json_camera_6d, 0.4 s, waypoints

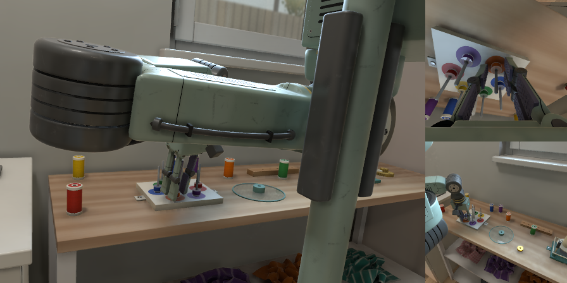R -78 100 740, -26 90 34, -67 8 -74, 29. Base. Camera 280, 9 -98 -18
{"arm": {"position": [-0.078, 0.100, 0.740], "rotation": [0.692, 0.419, -0.588, -0.673, 0.077, -0.736], "gripper": 0.029}, "base": [0.000, 0.000, 0.000]}

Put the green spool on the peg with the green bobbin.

{"arm": {"position": [-0.063, 0.029, 0.736], "rotation": [0.714, 0.405, -0.571, -0.653, 0.093, -0.751], "gripper": 0.029}, "base": [0.000, 0.000, 0.000]}
